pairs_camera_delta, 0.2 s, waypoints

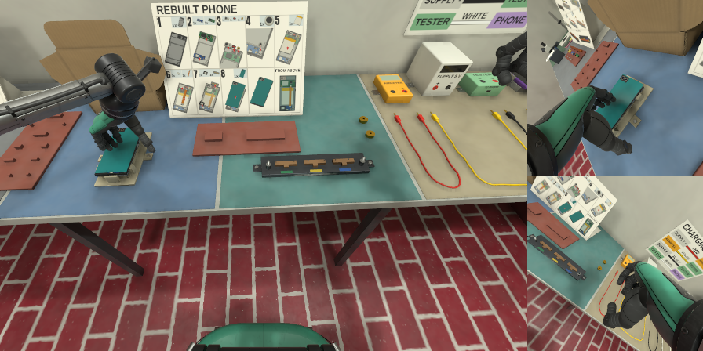R 358 -113 339, 0 61 79, -17 -78 60, 24, tips 17 20 106, 16 73 108, 6 44 74, -10 40 66, -21 39 59. L -328 -79 596, 6 62 78, 95 21 -25, 90, tips 15 6 124, 21 -99 126, 4 -99 125, -12 -100 121, -27 -97 106. Base. Head 0 45. Camera 493, 0 -60 -80

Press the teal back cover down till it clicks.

R: position x=+0 y=+0 z=+0 rotation rx=-0.1 ry=+0.5 rz=+0.7 grip=+1 thumb thumb_x=+0 thumb_y=+0 thumb_z=+0 index index_x=+0 index_y=+1 index_z=+0 middle middle_x=+0 middle_y=+0 middle_z=-1 ring ring_x=+0 ring_y=+0 ring_z=+0 little little_x=+0 little_y=+0 little_z=+0 | L: position x=+0 y=+4 z=+5 rotation rx=+0.0 ry=+0.0 rz=-0.1 grip=+1 thumb thumb_x=+0 thumb_y=+0 thumb_z=+0 index index_x=+0 index_y=+0 index_z=+0 middle middle_x=+0 middle_y=+0 middle_z=+0 ring ring_x=+0 ring_y=+0 ring_z=+0 little little_x=-1 little_y=-3 little_z=-1 | base forward=+0 left=+0 turn_left=+0.0 | head pan=+0.0 tilt=-0.1
